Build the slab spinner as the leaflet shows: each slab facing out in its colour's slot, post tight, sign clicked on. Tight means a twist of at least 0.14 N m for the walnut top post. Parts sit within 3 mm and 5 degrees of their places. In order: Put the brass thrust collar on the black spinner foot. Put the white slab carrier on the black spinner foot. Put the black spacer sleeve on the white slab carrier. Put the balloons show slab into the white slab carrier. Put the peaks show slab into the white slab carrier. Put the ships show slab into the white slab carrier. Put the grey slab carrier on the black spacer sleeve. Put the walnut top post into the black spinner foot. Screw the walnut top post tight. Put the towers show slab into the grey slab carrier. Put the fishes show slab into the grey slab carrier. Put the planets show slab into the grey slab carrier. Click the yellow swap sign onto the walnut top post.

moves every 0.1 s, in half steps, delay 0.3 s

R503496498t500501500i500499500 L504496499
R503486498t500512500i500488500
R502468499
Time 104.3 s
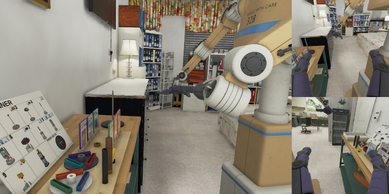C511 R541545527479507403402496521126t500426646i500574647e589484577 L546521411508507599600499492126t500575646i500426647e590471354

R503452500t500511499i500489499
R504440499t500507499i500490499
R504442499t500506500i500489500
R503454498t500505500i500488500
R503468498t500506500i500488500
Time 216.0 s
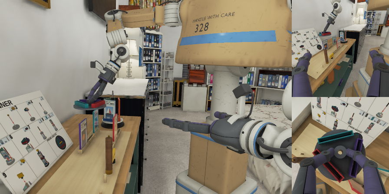C511 R445541463448581474456501590020t500481645i500518646e461452525 L531533369457507590590498543126t500575646i500426647e594483343

R494484622503524500500
R491486622500522500500
R490488620500522500500
R490486617501520502500e615516590
R491486615501520502500e614520571
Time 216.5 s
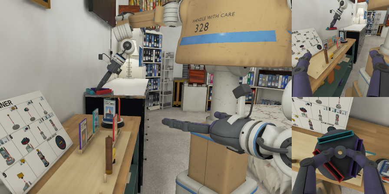C511 R445534494443582489481500598020t500481646i500518646e474451551 L531533369457507590590498543126t500575646i500426647e594483343

R490486617500522500500e609518553
R496486618500524500500e595510533
R505488614501528502500e579504525
R518490612501536502500e565498515
R535492608501546502500e551492510
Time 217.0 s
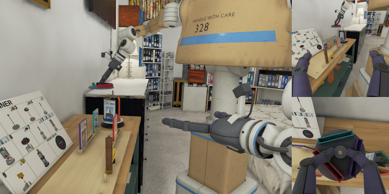C511 R442532527443582500501500600020t500481646i500518646e506455574 L531533369457507590590498543126t500575646i500426647e594483343

R557496594501556502500e535484507
R578500579501566502500e510478503
R594504563502572499500e469466498
R602506550502574499500e425442487
R603508545503576500500e391430472
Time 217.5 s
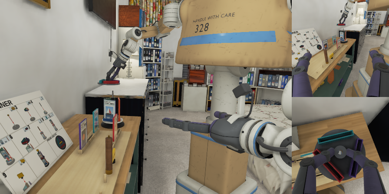C511 R449530557447582521537501593020t500481646i500518646e524454579 L531533369457507590590498543126t500575646i500426647e594483343

R591510538503570500500e391446464
R546514524502548499500e410480466
R503516508502526499500e430500471
R490510500500510497500e457506481
hold
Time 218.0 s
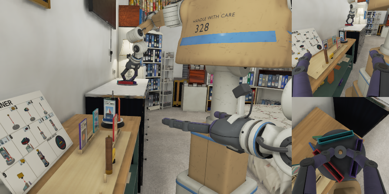C511 R474532572470582550586501550020t500481646i500518646e508440575 L531533369457507590590498543126t500575646i500426647e593483343

hold
hold
hold
hold
R504498499
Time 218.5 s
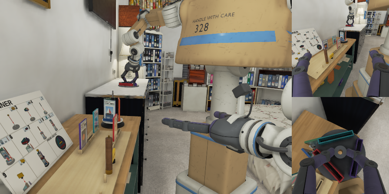C511 R474535573477582553592500540020t500481646i500518646e500440572 L531533369457507590590498543126t500575646i500426647e594483343

R506498498
hold
hold
hold
R479500495
R455504492e468504483
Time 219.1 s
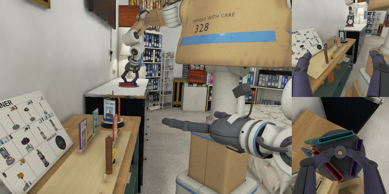C511 R474535572477582553592500540020t500481646i500518646e499440572 L531533369457507590590498543126t500575646i500426647e594483343

R444506491e459504477
R442508487e462512478
R443508489
R444508491500498503500
R447508491
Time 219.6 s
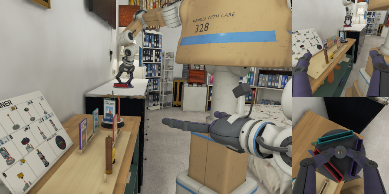C511 R464537571478582553592499540020t500481646i500518646e494441569 L531533369457507590590498543126t500575646i500426647e593483343

R454512491
R474516494500498500500
R495516496
R504514499
R506512501
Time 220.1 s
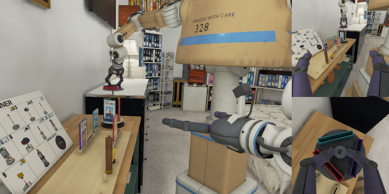C511 R450541568477582553591500540020t500481646i500518646e487446564 L531533369457507590590498543126t500575646i500426647e594483343

R503506500
R502500499
hold
hold
R503520500
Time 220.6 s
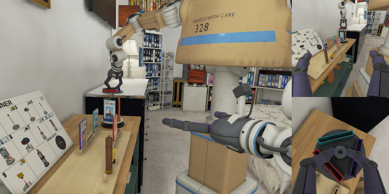C511 R449545568477582553591500541020t500481646i500518646e485448563 L531533369457507590590498543126t500575646i500426647e594483343

R503544500
R504542499
R503526500
R503510500
hold
